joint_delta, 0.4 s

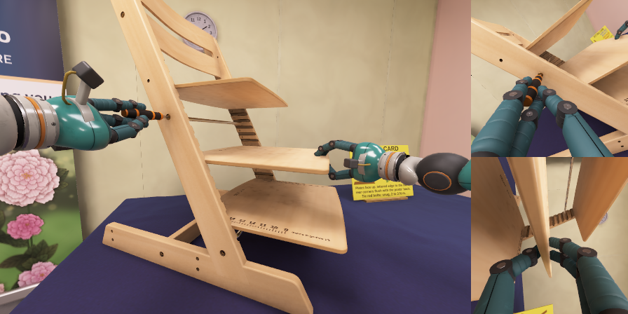R joints 52 60 -49 77 58 10 16, 707 -284 294, 90 44 2, -1 -2 100, 3, tips 0 -16 144, 12 5 146, -12 5 145. L joints 88 73 -95 121 148 48 -4, 582 137 377, 90 -44 4, -32 -71 -63, 0, tips 0 -12 147, 12 -37 157, -12 -13 157. Torso joints 483. Base. Head -4 8. Camera 199 -8 361, 99 -7 -13, -7 -100 0

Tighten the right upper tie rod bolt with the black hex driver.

R505496497498499499501497t500531482i500477487m500479489 L490498526499528491559500t500465468i500566480m500480501
